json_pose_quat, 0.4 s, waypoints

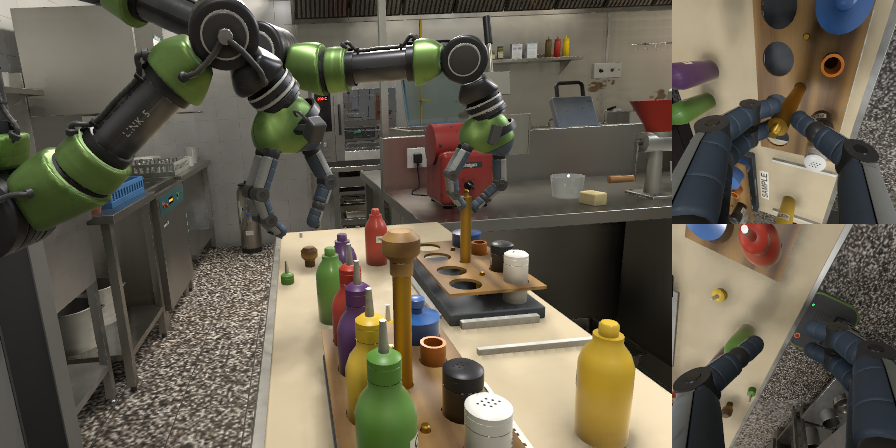R 419 -219 1106, 0 0 -100, -88 -48 0, 38, tips 0 -28 145, 12 27 147, -12 26 146. L 719 -36 1076, -27 2 -96, 96 -7 -27, 9, tips 0 15 145, 12 -11 146, -12 -12 146. Base. Camera 415 -814 1238, 9 97 -23, 99 -11 -5
{"right": {"position": [0.419, -0.219, 1.106], "rotation": [0.000, -0.860, 0.510, 0.000], "gripper": 0.038, "thumb": [0.000, -0.028, 0.145], "index": [0.012, 0.027, 0.147], "middle": [-0.012, 0.026, 0.146]}, "left": {"position": [0.719, -0.036, 1.076], "rotation": [0.099, -0.726, -0.674, 0.093], "gripper": 0.009, "thumb": [0.000, 0.015, 0.145], "index": [0.012, -0.011, 0.146], "middle": [-0.012, -0.012, 0.146]}, "base": [0.000, 0.000, 0.000]}

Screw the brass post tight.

{"right": {"position": [0.418, -0.219, 1.107], "middle": [-0.012, 0.027, 0.147]}, "left": {"position": [0.720, -0.037, 1.076], "rotation": [0.098, -0.746, -0.653, 0.089], "gripper": 0.023, "thumb": [0.000, 0.022, 0.145], "index": [0.012, -0.020, 0.146], "middle": [-0.012, -0.019, 0.146]}}
